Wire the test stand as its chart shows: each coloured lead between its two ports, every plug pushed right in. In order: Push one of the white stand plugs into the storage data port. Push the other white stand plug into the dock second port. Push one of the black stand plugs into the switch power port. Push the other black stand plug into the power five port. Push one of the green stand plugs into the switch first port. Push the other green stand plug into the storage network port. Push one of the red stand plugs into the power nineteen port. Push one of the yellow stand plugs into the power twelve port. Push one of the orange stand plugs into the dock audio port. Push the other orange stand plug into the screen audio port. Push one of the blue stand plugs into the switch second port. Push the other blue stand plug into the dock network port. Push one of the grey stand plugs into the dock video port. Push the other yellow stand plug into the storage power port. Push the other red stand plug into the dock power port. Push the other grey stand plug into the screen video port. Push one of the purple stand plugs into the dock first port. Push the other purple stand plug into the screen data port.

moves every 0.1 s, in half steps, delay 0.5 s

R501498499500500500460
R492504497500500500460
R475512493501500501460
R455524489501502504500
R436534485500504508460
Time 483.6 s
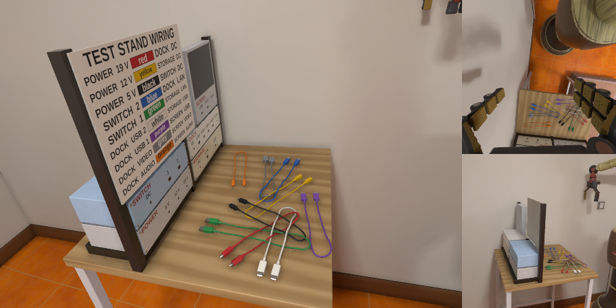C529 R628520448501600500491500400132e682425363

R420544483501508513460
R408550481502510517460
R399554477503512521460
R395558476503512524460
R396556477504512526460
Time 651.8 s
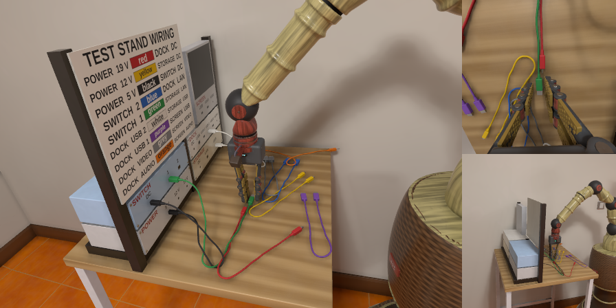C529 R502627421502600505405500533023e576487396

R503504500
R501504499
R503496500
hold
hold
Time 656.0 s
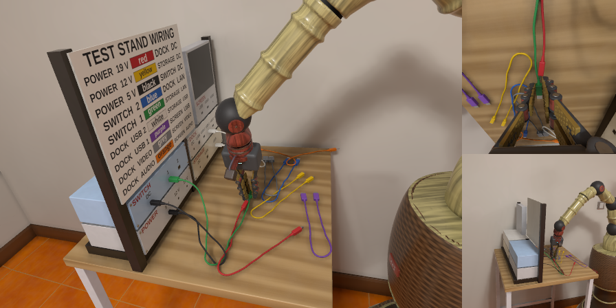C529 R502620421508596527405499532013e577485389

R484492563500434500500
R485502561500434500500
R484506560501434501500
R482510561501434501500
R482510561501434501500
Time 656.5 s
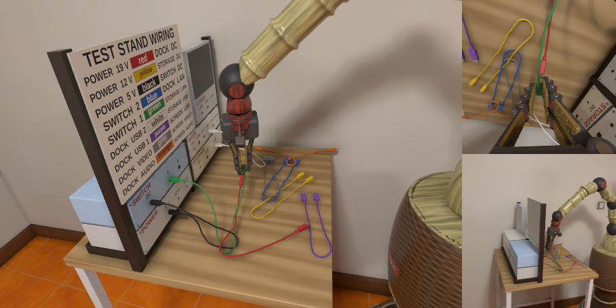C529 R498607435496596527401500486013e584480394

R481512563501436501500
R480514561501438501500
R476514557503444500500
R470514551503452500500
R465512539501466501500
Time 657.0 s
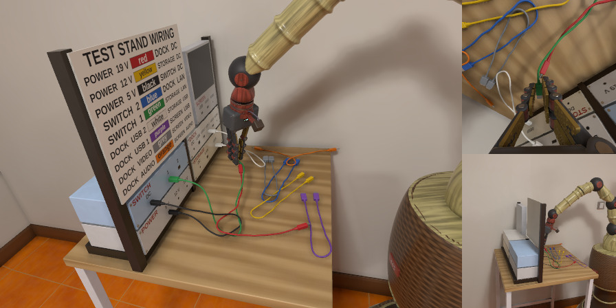C529 R493609451482596519425500433013e583482404

R464512529501478501500
R469508517501488501500
R477504507
R489500502
hold
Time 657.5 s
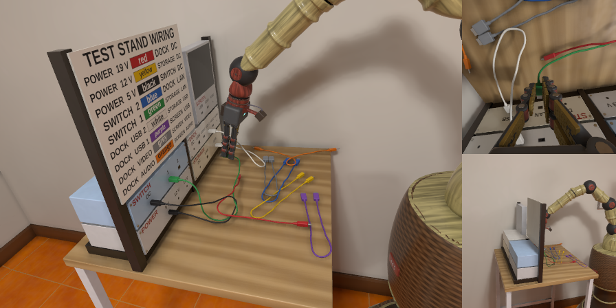C529 R486614466476597509466500406013e577489415

hold
hold
hold
hold
R500496497
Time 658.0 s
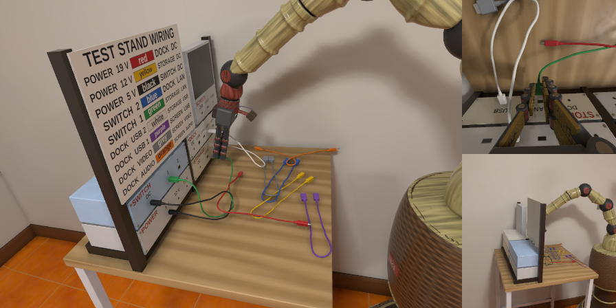C529 R480616470474596507473500404013e573493418

hold
R502496496
hold
hold
hold
R499496499
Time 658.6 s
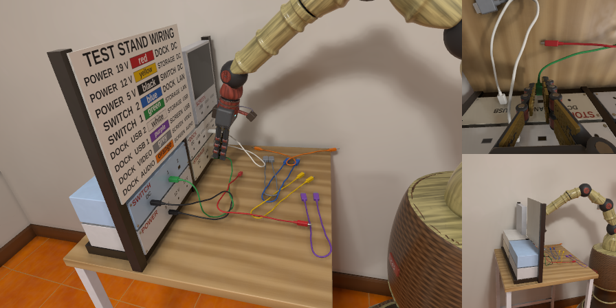C529 R480616470474596507473500404013e573493418

R494496500501498499500
R492496500
R490496501
R492496500501500501500
R493496501
R494496500
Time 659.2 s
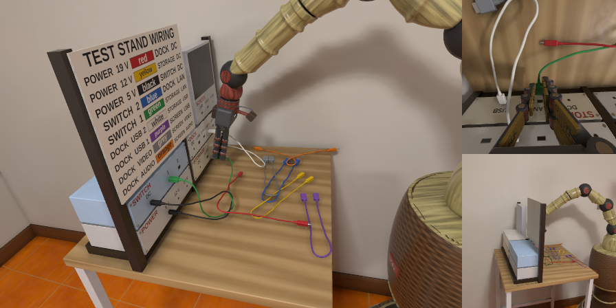C529 R479616470475596507473500404013e573493418

R494496500
R492496500
R490494501
R490494501
R487494501
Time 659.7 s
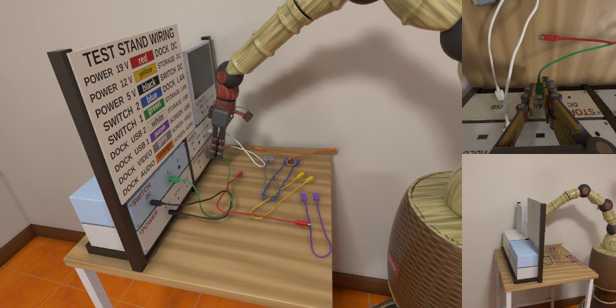C529 R477616470475596508474501404013e571494418

R489494502
R487494501
R486494502
R484494503
R481494503
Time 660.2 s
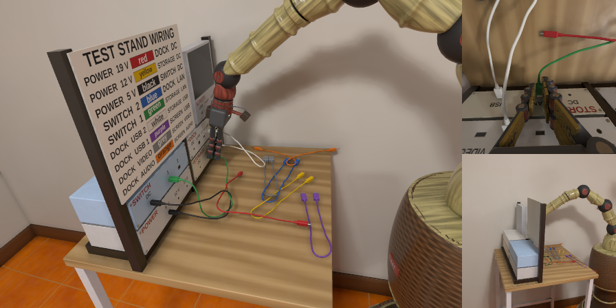C529 R475616471475597508473501404013e570496419

R481492503
R486492502
R483492502
R481492503
R477492504
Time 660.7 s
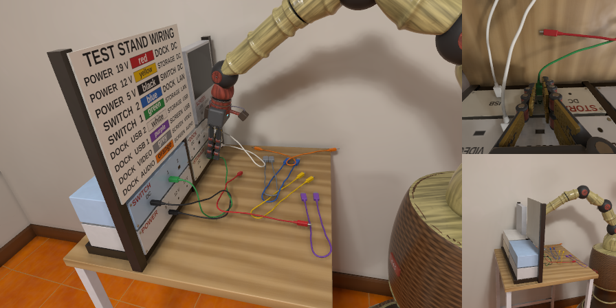C529 R473616471476597507473501404013e568497420

R476490506
R500498500500500500500
hold
hold
R499498499
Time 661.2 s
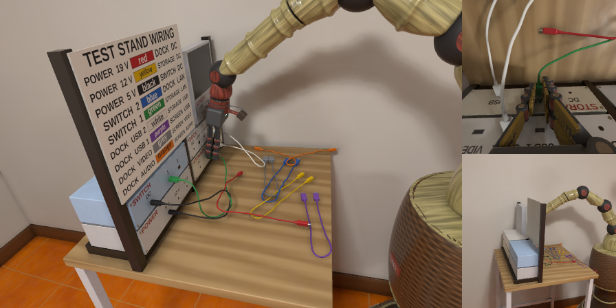C529 R473616471478597507473501404013e567499420

hold
hold
R500498497
R501498499
hold
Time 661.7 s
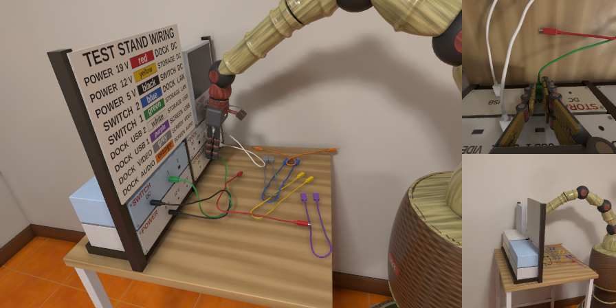C529 R473616471478597507473501404013e567498420

hold
R503496497
hold
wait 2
R503496497500500500510
hold
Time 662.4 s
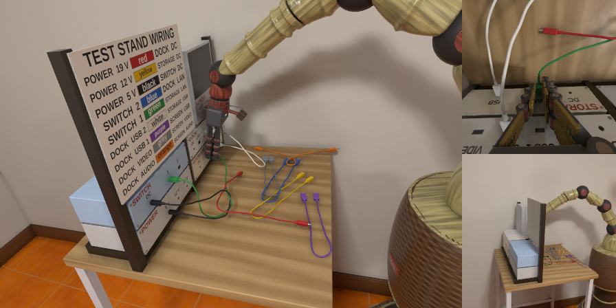C529 R473616471477597507473501404013e568498420

hold
hold
hold
hold
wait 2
R503490497500502500500
